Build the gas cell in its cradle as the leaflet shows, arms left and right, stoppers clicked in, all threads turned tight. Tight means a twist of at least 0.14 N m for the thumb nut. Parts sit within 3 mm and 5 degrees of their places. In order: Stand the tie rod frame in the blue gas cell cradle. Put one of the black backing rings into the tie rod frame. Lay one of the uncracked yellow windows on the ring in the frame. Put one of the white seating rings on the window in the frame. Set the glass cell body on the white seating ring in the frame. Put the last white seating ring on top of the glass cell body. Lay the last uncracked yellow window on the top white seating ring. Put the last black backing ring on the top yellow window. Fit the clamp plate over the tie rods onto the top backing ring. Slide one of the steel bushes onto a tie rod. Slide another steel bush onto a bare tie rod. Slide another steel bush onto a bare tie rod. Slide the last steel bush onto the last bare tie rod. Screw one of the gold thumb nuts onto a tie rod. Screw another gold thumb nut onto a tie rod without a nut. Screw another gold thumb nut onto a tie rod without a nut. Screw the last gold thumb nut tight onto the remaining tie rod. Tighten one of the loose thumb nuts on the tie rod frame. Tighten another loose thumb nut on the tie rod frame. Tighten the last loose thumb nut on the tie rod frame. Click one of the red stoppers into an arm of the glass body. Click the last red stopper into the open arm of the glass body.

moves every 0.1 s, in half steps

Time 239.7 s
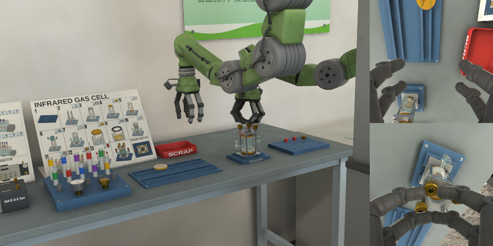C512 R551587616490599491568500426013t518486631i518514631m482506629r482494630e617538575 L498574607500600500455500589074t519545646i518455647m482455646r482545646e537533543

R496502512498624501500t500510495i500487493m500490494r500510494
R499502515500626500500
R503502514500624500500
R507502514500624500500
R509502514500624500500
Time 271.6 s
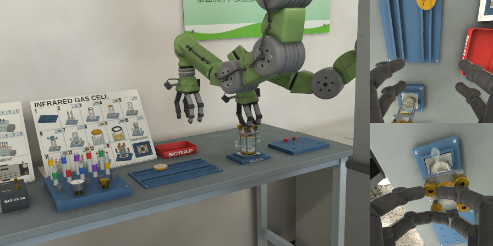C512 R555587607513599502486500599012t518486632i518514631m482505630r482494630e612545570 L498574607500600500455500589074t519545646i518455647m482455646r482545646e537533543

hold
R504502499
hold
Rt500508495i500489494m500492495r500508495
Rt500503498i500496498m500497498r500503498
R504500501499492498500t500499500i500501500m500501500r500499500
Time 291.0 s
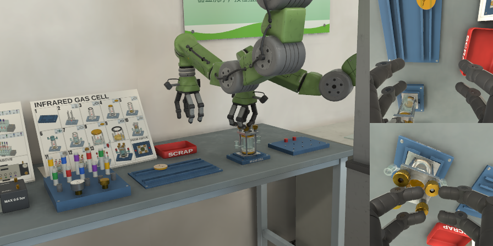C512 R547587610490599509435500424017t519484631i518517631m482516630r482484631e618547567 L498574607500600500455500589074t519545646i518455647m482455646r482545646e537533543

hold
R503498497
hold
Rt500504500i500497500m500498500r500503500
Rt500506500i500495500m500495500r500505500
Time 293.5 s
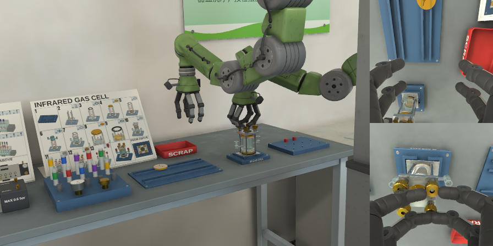C512 R548587610493599511415500448013t517487631i518516631m482505629r482495629e617546567 L499574607500600500455500589074t519545646i518455647m482455646r482545646e537533543

hold
R508502504500550500500
R512502504500592500500
R511502502502574499500
R506502498t502519485i499472479
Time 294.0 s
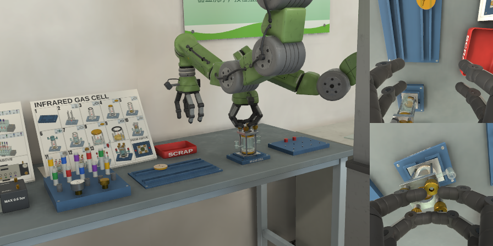C512 R550587611499599514401501488012t516487631i518515631m482505629r482495629e616546567 L499574607500600500455500589074t519545646i518455647m482455646r482545646e537533543

R503502497501508502500i499472480
Ri498472480
Ri498472480
R502502495500504500500i498472480
R504502494500524500500i498472480
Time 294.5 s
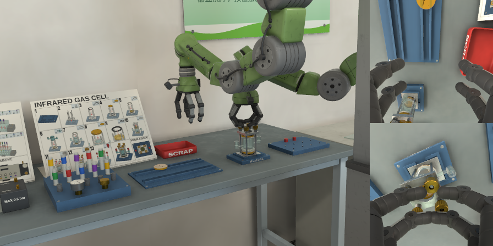C512 R550587612499599514400500491012t518487632i518515631m482505629r482495629e616546567 L499574607500600500455500589074t519545646i518455647m482455646r482545646e537533543

R506502494500542500500i498472480
R505502496500534500500i498472480
R502502495500516500500i498472480
Ri498472480
R501502496i498472480
Rt500515489i498478486m500481486r500519486
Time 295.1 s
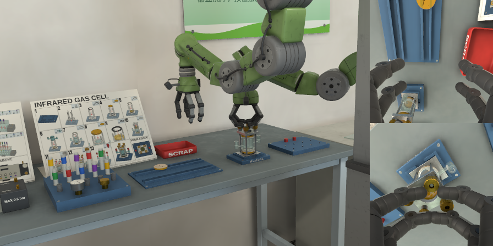C512 R551587611501599514400500510012t518488631i518515630m482505629r482495629e615546567 L499574607500600500455500589074t519545646i518455647m482455646r482545646e537533543

Rt500505496i499492496m500493496r500507496
R501500496500496500500t500499500i500500501m500500501r500500501
R496500495500464500500t500498500i500501500m500501500r500499500
R490500495500430500500t500498500i500503500m500502499r500499499
R490500495500412500500t500498500i500504500m500502499r500498499
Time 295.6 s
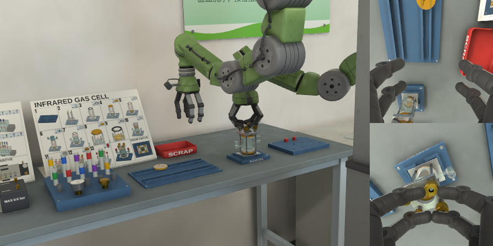C512 R549587611498599514401500486014t518485631i518516631m482507630r482493630e616546567 L498574607500600500455500589074t519545646i518455647m482455646r482545646e537533543

R490500495500410500500t500496500i500506500m500506500r500494500
R492500494500410500500t500497499i500503500m500508501r500492500
R491498493501414502500t500499499i500499500r500493501
R495498493501444502500i500497500
Rt500501500i500497500m500502501
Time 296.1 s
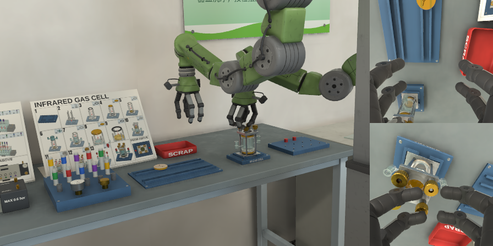C512 R546587609490599509435500424020t518483631i518518631m482515630r482485630e618546567 L498574607500600500455500589074t519545646i518455647m482455646r482545646e537533543

R504498499i500498500
Rr500499500
Rt500501500
hold
Rt500505500i500495500m500495500r500505500
Rr500505500
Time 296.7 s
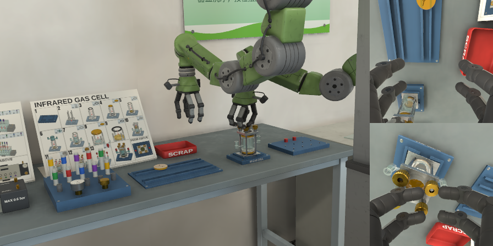C512 R547587609489599509436500423015t518485631i518516631m482515631r482485630e618546567 L498574607500600500455500589074t519545646i518455647m482455646r482545646e537533543

R502498499500502500500t500505500i500495500m500495500r500505500
R502500499500504500500t500499500i500500499m500495500r500505500
R503500501500508500500i500500499m500495500r500505500
R503500501500512500500m500495500r500505500
R503500501500514500500m500495500r500505500
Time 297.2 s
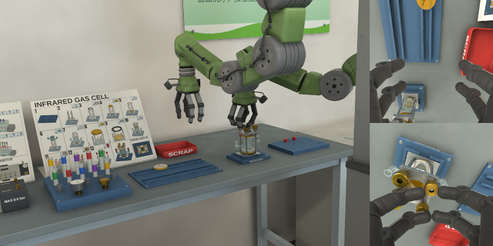C512 R547587610490599510432500427014t518486631i518515631m482507631r482492631e618546567 L498574607500600500455500589074t519545646i518455647m482455646r482545646e537533543

R503500501500514500500t500507496i500490495m500492494r500507495
R504500499500512500500t500504497i500494497m500496496r500504496
R504500499500510500500t500505498i500493498m500496497r500504497
R504500499500510500500t501506498i500492497m500495498r500505498
R504500501500512500500t501506497i500491496m500494497r500506497
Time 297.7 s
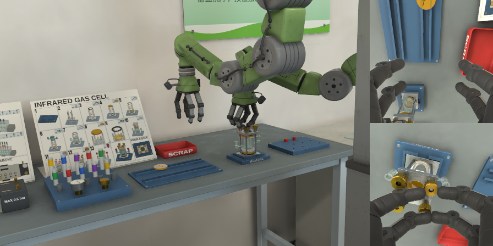C512 R547587610491599510424500434013t518486631i518515631m482506630r482494630e617546567 L498574607500600500455500589074t519545646i518455647m482455646r482545646e537533543

R504500501500512500500t500507496i500490495m500493496
R504500499500510500500t500507496i500489495r500507496
R504500499501510502500t500508496i500488494m500492495r500508495
R504500499501510502500
R504502499500510500500t500509495i500487493m500490494r500509494
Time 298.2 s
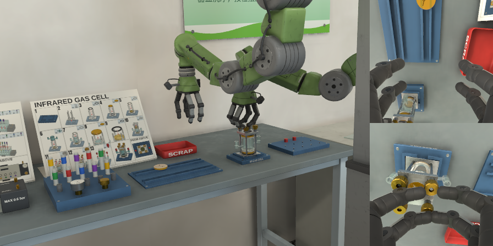C512 R547587610492599511419500442013t518486631i518515631m482506630r482494630e617546567 L498574607500600500455500589074t519545646i518455647m482455646r482545646e537533543

R504502499500512500500
R504502499500510500500t500510494i500485492m500489493r500511493
hold
Rt500511494i500483491m500487492r500512492
hold
Rt501512493i500482490m500486491r500513492
Rt501512492i500481489m500486490r500514491
hold
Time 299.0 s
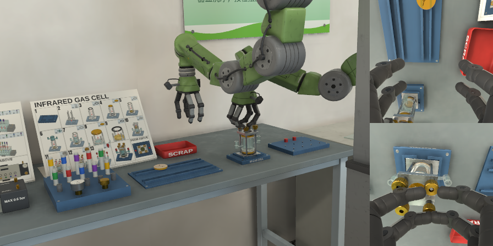C512 R547587610493599512415500447013t519486631i518515631m482505629r482495629e617546567 L498574607500600500455500589074t519545646i518455647m482455646r482545646e537533543

Rt500513492i500480488m500485489r500515490
Rt500514491i500479487m500484488r500516489
hold
Rt500515491i500477486m500483488r500517488
Rt500515490i500477485m500482487r500518487
R506502500500526500500
R511502502500574500500t500516489i500475483m500481485r500519486
R513502502500584500500
R508502499500552500500t499517488i500475482m500479484r500520485
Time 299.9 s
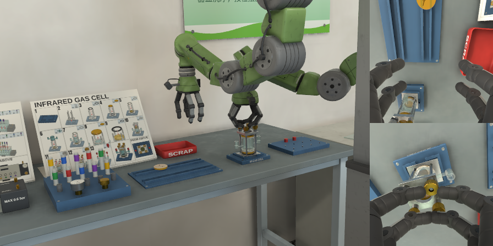C512 R549587611498599513401500485013t519486631i518515631m482505629r482495629e616546567 L499574607500600500455500589074t519545646i518455647m482455646r482545646e537533543

hold
Rt500518487i501473481m500478483r500521484
Rt501519487m500478482r500522483
R502500499501508502500i500472480m500477481r500523482
R508502499501540502500t501520486i500472479
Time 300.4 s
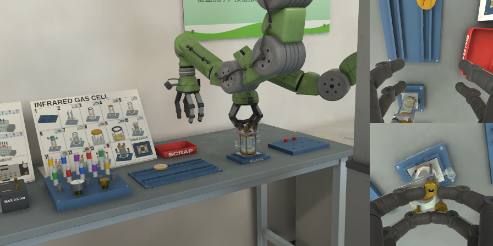C512 R550587611499599513400500493013t518486631i518515631m482505629r482495629e616546567 L499574607500600500455500589074t519545646i518455647m482455646r482545646e537533543

R510502499502564499500t501520485i500471478m500476480r500524481
R508502497502550499500
R502502495500520500500
hold
hold
Rt499515490i501478486m500482487r500518487
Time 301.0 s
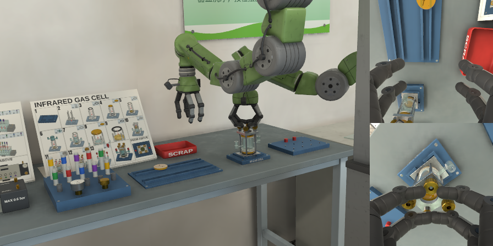C512 R551587611503599513402500519012t519486631i518515631m482505629r482495629e615546567 L499574607500600500455500589074t519545646i518455647m482455646r482545646e537533543

R501500496t500505498i500493497m500494497r500506497
Rt500499500i500500501m500500501r500500501
R501498497t500498500i500501500m500501500r500499500
R501494497t500497500i500503500m500501500r500498500
R501488497500496500500t500497500i500504500m500502499r500498499
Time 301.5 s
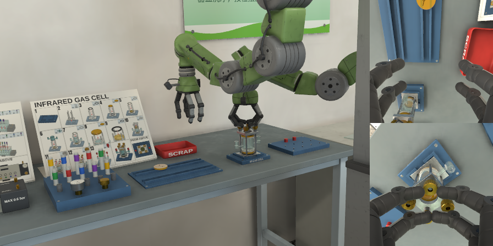C512 R551587611503599513402500520015t519484631i518515631m482507630r482493630e615546567 L498574607500600500455500589074t519545646i518455647m482455646r482545646e537533543

R504488499500476500500t500495500i500507500m500509500r500491500
R507490502500450500500t500494500i500508500m500514500r500487501
R510494503500424500500t499496500i500504500
R510496505501408502500t499499499
R510498503501402502500i500499499r500497500
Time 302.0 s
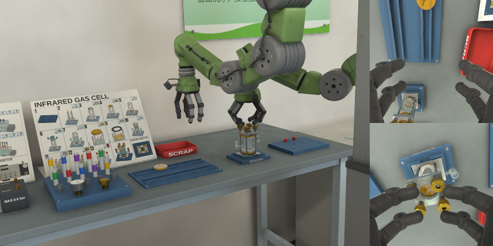C512 R552585612496599513404500471028t518478631i518522631m482520630r482480631e618546567 L498574607500600500455500589074t519545646i518455647m482455646r482545646e537533543

R510498505500400500500
R510498503500400500500
R510498505500400500500
R510500505500400500500
R508500506500402500500
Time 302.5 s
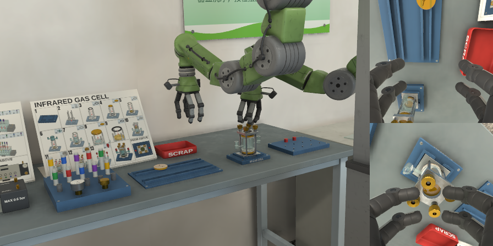C512 R553585613487599505463499407027t518479630i518522630m482521630r482479631e622546568 L498574607500600500455500589074t519545646i518455647m482455646r482545646e537533543

R508500504500402500500
R508498506503400501500
R508498504501400502500
R508498504500400500500
R508498504500400500500
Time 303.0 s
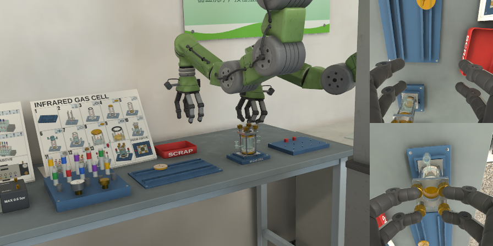C512 R555585614488599493549500413027t518479630i518522630m482521630r482479631e621541571 L499574607500600500455500589074t519545646i518455647m482455646r482545646e537533543

R508498506500400500500
R506498504500400500500
R506498504501400502500
R507498502501400502500
R508498504500400500500
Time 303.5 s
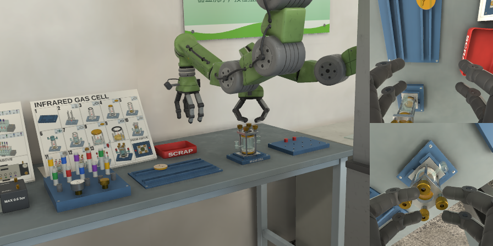C512 R556585615498599486599500483027t518479630i518522630m482521630r482479631e617534575 L498574607500600500455500589074t519545646i518455647m482455646r482545646e537533543

R505498502502400499500
R505498502503402501500
R507498502501414502500
R507498502500432500500
R504500501500460500500
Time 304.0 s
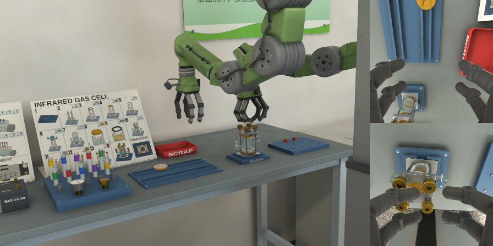C512 R558585616508599489581500558027t518479630i518522630m482521630r482479631e614528576 L498574607500600500455500589074t519545646i518455647m482455646r482545646e537533543

hold
R504498499500498500500
hold
hold
R502504495t500504500i500498500m500498500r500503500
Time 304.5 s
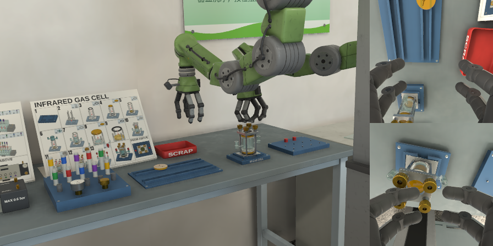C512 R558585616509599489577500564027t518479630i518522630m482521630r482479631e614527576 L498574607500600500455500589074t519545646i518455647m482455646r482545646e537533543

R502510495t500506500i500495500m500495500r500505500
R502510495r500505500
R501506497t500503500i500495500m500495500r500505500
Rt500502500i500495500m500495500r500505500
R502500499t500502500i500495500m500495500r500505500
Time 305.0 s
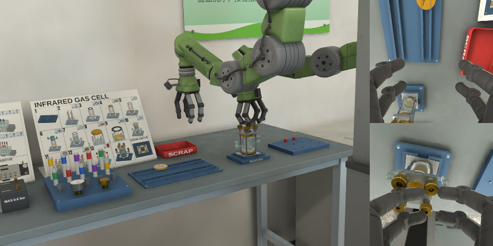C512 R558587616509599489577500563014t518485631i518515630m482514630r482486631e614529576 L498574607500600500455500589074t519545646i518455647m482455646r482545646e537533543

Rt500503500i500495500m500495500r500505500
Rt500503500i500501500m500495500r500505500
Rt500499500m500495500r500505500
Ri500500499m500495500r500505500
Rm500495500r500505500
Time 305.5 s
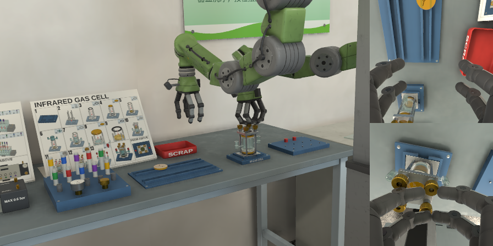C512 R558587616509599489577500563014t518485631i518515631m482507631r482493631e614529576 L498574607500600500455500589074t519545646i518455647m482455646r482545646e537533543

Rt500505498i500494497m500496497r500505497
Rt500502500i500499500m500499500r500501500
R499498496500524500500t500503500m500497500r500502499
R496500495500556500500t500508496i500489494m500489494r500511493
R494500494500576500500t500514490i500479486m500479484r500521484
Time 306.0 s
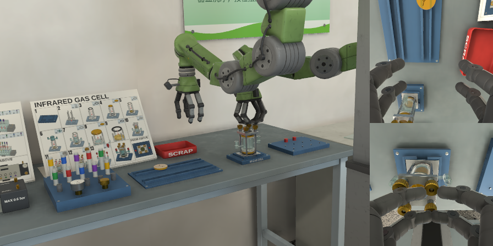C512 R557587615506599487591500542013t518487631i518515631m482506631r482494631e614530576 L498574607500600500455500589074t519545646i518455647m482455646r482545646e537533543

R492502494500582500500t500519486i500472479m500474477r500527477
R492502496500584500500
R493500498500584500500t501520486i500471479
R491500499500586500500m500474479
R492502501500586500500
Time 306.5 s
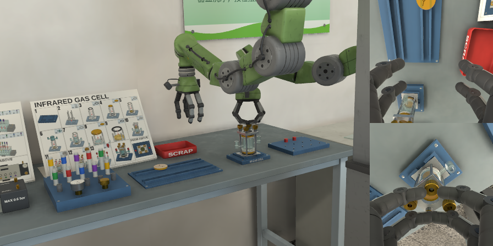C512 R553587615496599487595500470012t518487631i518515631m482505630r482495630e616535575 L498574607500600500455500589074t519545646i518455647m482455646r482545646e537533543

R495502504500584500500
R496502506500584500500
R496502506498584501500
R496502508498586501500
R501502508500586500500
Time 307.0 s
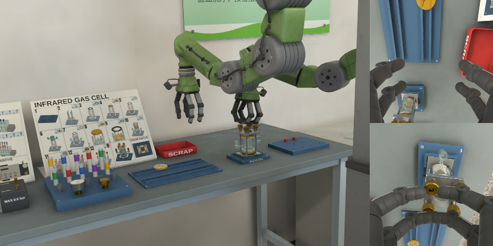C512 R551587617488599493550500413012t519487632i518515631m482505630r482495630e617540574 L498574607500600500455500589074t519545646i518455647m482455646r482545646e537533543

R501502508500584500500
R503502508500584500500
R505502507498584501500
R506502504498562501500
R504504501497530499500
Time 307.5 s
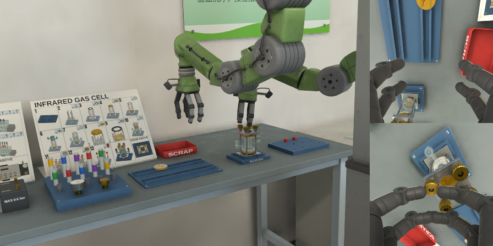C512 R550587620486599502489500401012t519487632i518515631m482505630r482495630e619543573 L498574607500600500455500589074t519545646i518455647m482455646r482545646e537533543

Re501486497
R505502496500502500500
hold
hold
R507502502498550501500
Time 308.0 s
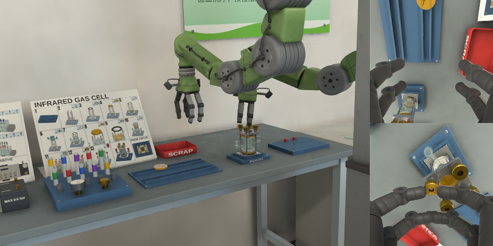C512 R550587620486599503485501401012t519487632i518515631m482505630r482495630e619543573 L498574607500600500455500589074t519545646i518455647m482455646r482545646e537533543

R509502507498592501500
R508504506500576500500
hold
hold
hold
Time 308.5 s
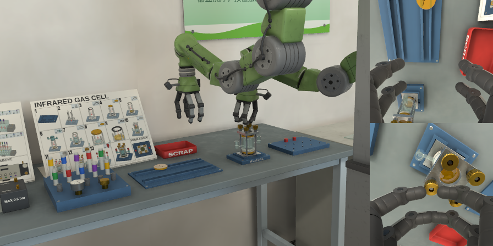C512 R551587622488599508447501415012t519487632i518515631m482505630r482495630e618544572 L499574607500600500455500589074t519545646i518455647m482455646r482545646e537533543

R509504501498550501500
R514504504498592501500
R513504502498576501500
R508504497500532500500
hold
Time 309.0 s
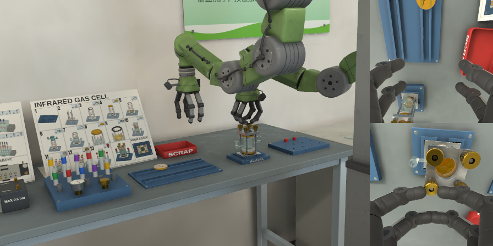C512 R552587624493599512415500447012t519487632i518515631m482505630r482495630e618544572 L498574607500600500455500589074t519545646i518455647m482455646r482545646e537533543

hold
R509504497498550501500
R515504499498592501500
R514504497500576500500
R507502495500532500500
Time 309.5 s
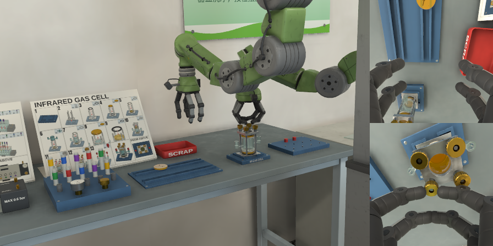C512 R554587624498599514401500488012t519487632i518515631m482505630r482495630e617545572 L499574607500600500455500589074t519545646i518455647m482455646r482545646e537533543

hold
hold
R509502497500552500500
R515502495500592500500
R513502495500574500500
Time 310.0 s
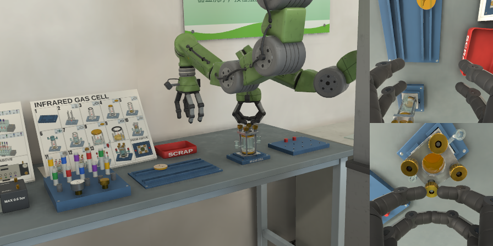C512 R556587624504599514404500527012t519487632i518515631m482505630r482495630e616544572 L499574607500600500455500589074t519545646i518455647m482455646r482545646e537533543

R506502498500532500500
R504502499
hold
R504502499500506500500
R506502498500524500500
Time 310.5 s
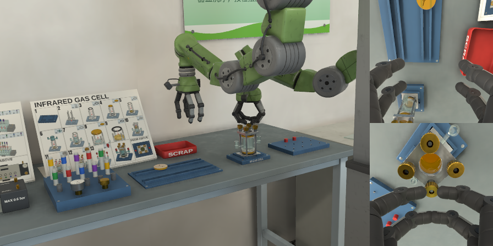C512 R556587623505599513406500535012t519487632i518515631m482505630r482495630e615544573 L499574607500600500455500589074t519545646i518455647m482455646r482545646e537533543

R508502497500542500500
R508502497500534500500
hold
hold
R508502497500526500500
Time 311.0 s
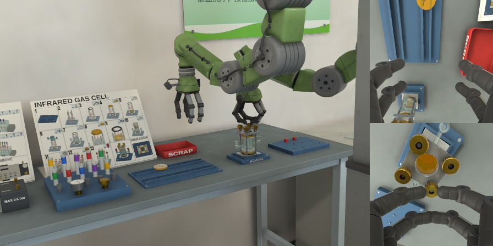C512 R557587623507599512415500552012t519487632i518515631m482505630r482495630e614544573 L498574607500600500455500589074t519545646i518455647m482455646r482545646e537533543

R509502495500544500500
R507502495500536500500
Rt500520484i501471478
R504502499502504499500
hold
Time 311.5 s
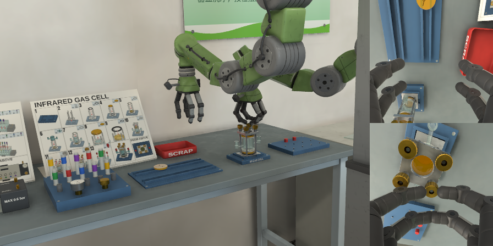C512 R558587623509599510427500568012t519487632i518515631m482505630r482495630e614544573 L498574607500600500455500589074t519545646i518455647m482455646r482545646e537533543

hold
R508502497500524500500
R509502495500544500500i501471478
R507502495500536500500i501471478
Ri501471479
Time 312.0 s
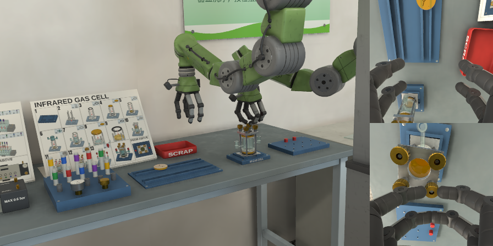C512 R558587622511599508443500582012t519487632i518515631m482505630r482495630e613544574 L498574607500600500455500589074t519545646i518455647m482455646r482545646e537533543

Ri501471479
Ri501471479
Rt499516489i501477485m500480485r500521485
R506500500t500506497i500491496m500492496r500508496
Rt500499500i500500501m500499500r500501500
Rt500498500i500501500m500501500r500499500
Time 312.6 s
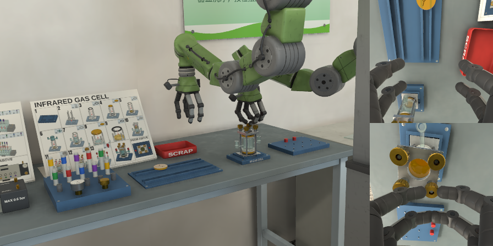C512 R558587622511599508443500582012t519487632i518515632m482506630r482495631e613544574 L498574607500600500455500589074t519545646i518455647m482455646r482545646e537533543

Ri500502500m500501499r500499499
R504494499t500497500i500503500m500502499r500498499
R504486499500494500500t500495500i500506500m500506500r500494500
R501486497500472500500t500491500i500510499m500513500r500486500
R499490496500444500500t500495499i500506499m500512500
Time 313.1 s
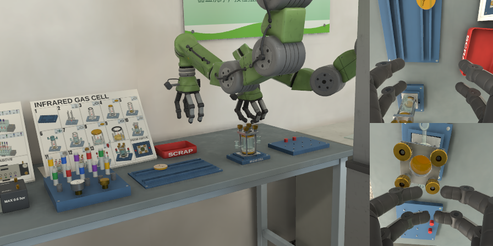C512 R559586622510599509437500578025t519480632i518521631m482512630r482488631e614543574 L499574607500600500455500589074t519545646i518455647m482455646r482545646e537533543

R497494492500420500500i500502499m500509500
R497496492500406500500i500498500
R499498492500400500500
R500498494500400500500r500499500
R498498494500400500500
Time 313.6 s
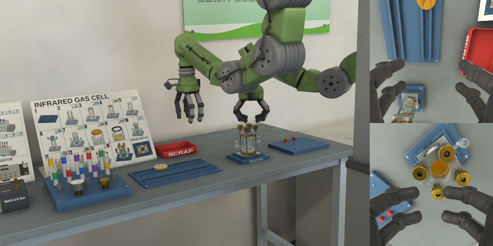C512 R557585621501599514400500508028t519478631i518522631m482521630r482479631e618545570 L498574607500600500455500589074t519545646i518455647m482455646r482545646e537533543

R498500494500400500500
R498500494500400500500
R499500496500400500500
R499498496500400500500
R498498494501400502500
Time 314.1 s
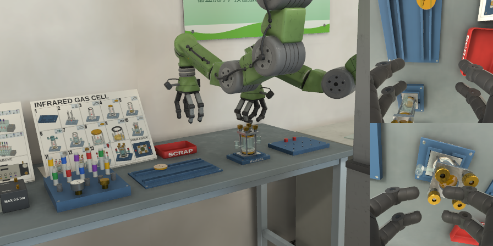C512 R556585620490599509432500427028t519478631i518522631m482521630r482478631e622545569 L498574607500600500455500589074t519545646i518455647m482455646r482545646e537533543

R498500494500398500500
R499498496500400500500
R498498494500400500500
R496498495501400502500
R496498495501400502500
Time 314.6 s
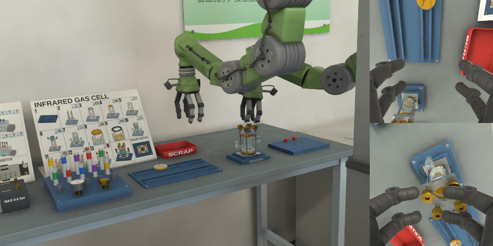C512 R555585618486599498515500401028t519478631i518522631m482521630r482478631e621542572 L499574607500600500455500589074t519545646i518455647m482455646r482545646e537533543

R497498497500400500500
R496498495500398500500
R496498495500398500500
R495500493500400500500
R496498495501400502500
